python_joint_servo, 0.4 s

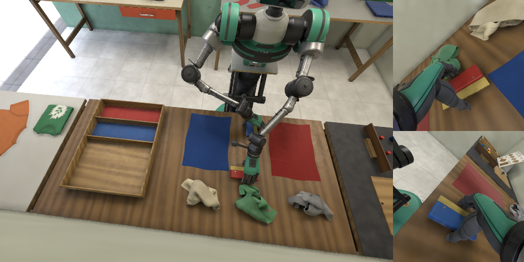R joints 50 36 -78 105 72 -51 -32, 345 25 18, -1 0 -100, -2 100 0, 88, tips 15 -5 124, 21 98 126, 4 98 125, -12 99 122, -28 99 105. L joints 67 -4 -80 35 35 -50 56, 651 -27 22, 0 -1 -100, -100 -1 0, 87, tips 15 4 125, 21 -98 125, 4 -98 125, -12 -99 122, -28 -99 105. Torso joints 313. Base. Camera 937 -257 962, -47 -5 -88, -12 99 1
right.servo_j([0.871, 0.626, -1.368, 1.824, 1.257, -0.897, -0.551])
right.gripper.move(0.088)
right.move_thumb(0.015, -0.005, 0.124)
right.move_index(0.021, 0.098, 0.126)
right.move_middle(0.004, 0.098, 0.125)
right.move_ring(-0.012, 0.099, 0.122)
right.move_little(-0.028, 0.099, 0.105)
left.servo_j([1.177, -0.073, -1.403, 0.613, 0.610, -0.870, 0.975])
left.gripper.move(0.087)
left.move_thumb(0.015, 0.004, 0.125)
left.move_index(0.021, -0.098, 0.125)
left.move_middle(0.004, -0.098, 0.125)
left.move_ring(-0.012, -0.099, 0.122)
left.move_little(-0.028, -0.099, 0.105)
torso.move(0.313)
base.move(0.000, 0.000, 0.000)

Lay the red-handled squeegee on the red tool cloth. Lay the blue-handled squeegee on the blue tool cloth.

right.servo_j([0.869, 0.627, -1.369, 1.826, 1.254, -0.894, -0.551])
right.gripper.move(0.082)
right.move_thumb(0.015, 0.001, 0.124)
right.move_index(0.021, 0.094, 0.126)
right.move_middle(0.004, 0.093, 0.125)
right.move_ring(-0.012, 0.094, 0.122)
right.move_little(-0.027, 0.097, 0.106)
left.servo_j([1.176, -0.075, -1.403, 0.607, 0.609, -0.867, 0.975])
left.gripper.move(0.083)
left.move_thumb(0.015, 0.001, 0.124)
left.move_index(0.021, -0.092, 0.125)
left.move_middle(0.004, -0.093, 0.125)
left.move_ring(-0.012, -0.094, 0.122)
left.move_little(-0.028, -0.097, 0.106)
